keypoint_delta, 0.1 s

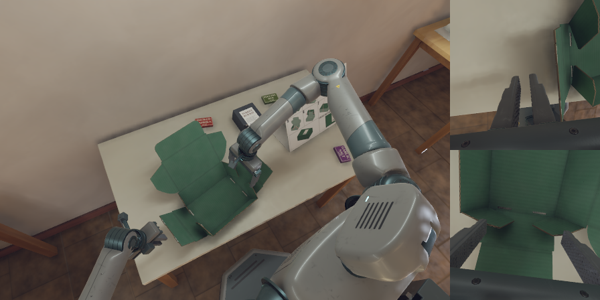R 114 1029 511, -1 100 1, -65 -2 76, 122. L -198 1050 237, 26 94 23, 72 -35 60, 16. Base. Camera 1149, 4 85 52, 100 -4 0

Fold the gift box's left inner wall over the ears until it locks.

R499520501499500502499498502 L516489513 B500500500
